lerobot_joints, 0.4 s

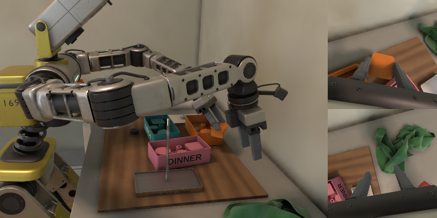R joints 106 51 -97 71 -88 85 20, 574 -360 984, 25 0 -97, 0 -100 0, 56. L joints 96 15 -102 76 -103 46 34, 611 -34 914, 52 -37 -77, -58 -82 0, 54. Torso joints 334. Base. Camera 260 -951 1310, 15 93 -34, 99 -15 2
{"right_j1.pos": 105.7, "right_j2.pos": 50.6, "right_j3.pos": -96.6, "right_j4.pos": 70.8, "right_j5.pos": -87.5, "right_j6.pos": 84.7, "right_j7.pos": 20.0, "right_grip.pos": 51, "left_j1.pos": 96.4, "left_j2.pos": 14.6, "left_j3.pos": -102.4, "left_j4.pos": 75.6, "left_j5.pos": -102.6, "left_j6.pos": 46.2, "left_j7.pos": 34.3, "left_grip.pos": 50, "t1.pos": 334.3, "forward.pos": 0.0, "left.pos": 0.0, "turn_left.pos": 0.0}

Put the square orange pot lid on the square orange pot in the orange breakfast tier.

{"right_j1.pos": 105.7, "right_j2.pos": 50.6, "right_j3.pos": -96.6, "right_j4.pos": 70.8, "right_j5.pos": -87.6, "right_j6.pos": 84.7, "right_j7.pos": 20.0, "right_grip.pos": 51, "left_j1.pos": 91.7, "left_j2.pos": 27.1, "left_j3.pos": -95.3, "left_j4.pos": 75.9, "left_j5.pos": -83.9, "left_j6.pos": 46.5, "left_j7.pos": -5.2, "left_grip.pos": 40, "t1.pos": 334.3, "forward.pos": 0.1, "left.pos": 0.0, "turn_left.pos": 0.0}
